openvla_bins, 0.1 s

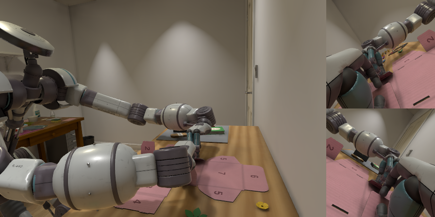R 84 210 699, 25 71 65, 25 -70 67, 9, tips 23 35 130, 26 74 138, 9 54 90. L 117 193 790, -14 91 -40, 31 42 85, 10, tips 23 -34 130, 26 -74 138, 9 -54 91. Base. Camera 351, -6 -99 -16

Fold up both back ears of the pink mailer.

128 128 128 128 128 128 15 128 128 128 128 128 128 128 128 127 128 128 128 128 128 128 16 128 128 128 128 129 128 128 128 127 128 128 128
